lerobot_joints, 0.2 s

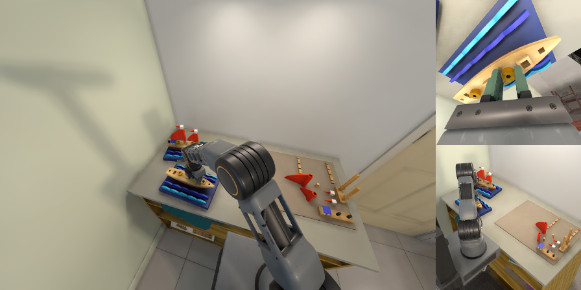R joints -52 42 90 0 48 84, 371 401 913, 0 -1 -100, -53 -85 1, 25. Torso joints 526. Base. Camera 18 189 1556, 67 19 -71, 27 -96 0
{"j1.pos": -52.2, "j2.pos": 41.6, "j3.pos": 90.5, "j4.pos": -0.1, "j5.pos": 48.3, "j6.pos": 84.2, "grip.pos": 26, "t1.pos": 525.9, "forward.pos": 0.0, "left.pos": 0.0, "turn_left.pos": 0.0}

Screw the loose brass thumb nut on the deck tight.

{"j1.pos": -52.2, "j2.pos": 41.7, "j3.pos": 90.5, "j4.pos": -0.1, "j5.pos": 48.3, "j6.pos": 84.7, "grip.pos": 38, "t1.pos": 525.9, "forward.pos": -0.1, "left.pos": 0.0, "turn_left.pos": 0.0}
